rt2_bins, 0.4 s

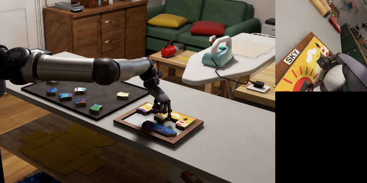R 358 -581 875, 0 1 -100, -54 -84 -1, 47, tips 12 -2 105, 12 80 105, 5 36 62, -9 34 55. Base. Camera -913 -849 1522, 88 26 -39, 29 -96 3

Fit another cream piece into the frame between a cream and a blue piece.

0 143 177 147 127 129 155 104 128 128 128 128 128 128 128 128 128 128 128 128 128 128 128
